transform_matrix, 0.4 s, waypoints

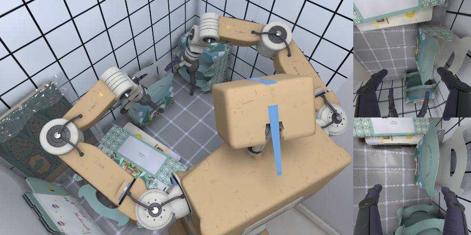R 494 -20 998, 12 31 -94, 93 30 21, 126, tips 0 -74 146, 0 74 147. L 448 131 1007, 27 -37 -89, 91 38 13, 110, tips 0 63 146, 0 -63 147. Base. Camera -151 287 1850, 49 -22 -85, -44 -90 -3
right matrix: -0.346 0.931 0.117 0.494 0.902 0.296 0.315 -0.020 0.258 0.215 -0.942 0.998; gripper: 0.126; thumb: 0.000 -0.074 0.146; index: 0.000 0.074 0.147
left matrix: -0.295 0.915 0.275 0.448 0.848 0.384 -0.365 0.131 -0.440 0.125 -0.889 1.007; gripper: 0.110; thumb: 0.000 0.063 0.146; index: 0.000 -0.063 0.147
base: 0.000 0.000 0.000

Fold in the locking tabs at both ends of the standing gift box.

right matrix: -0.347 0.931 0.118 0.539 0.902 0.296 0.315 -0.002 0.258 0.215 -0.942 0.966
left matrix: -0.295 0.915 0.276 0.494 0.848 0.384 -0.365 0.151 -0.440 0.126 -0.889 0.975; gripper: 0.109
